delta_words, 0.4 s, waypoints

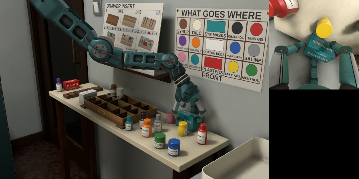R 226 457 1058, 22 96 19, -63 -1 77, 64, tips 0 -40 152, 35 20 153, -35 20 153. Base. Camera 1335, 0 31 95, 100 1 0

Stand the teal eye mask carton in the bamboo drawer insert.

R down 2 tipaway 0 close 6t500504500i496498500m504498500 B500500500
